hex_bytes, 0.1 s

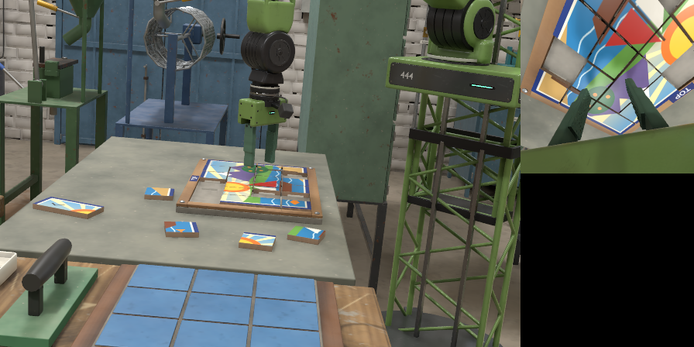R 26 355 1565, 1 100 0, -65 1 -76, 59. Base. Camera 391, 2 24 97, 100 -8 0

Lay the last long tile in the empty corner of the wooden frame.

7F98FF8038058069906EC800800800
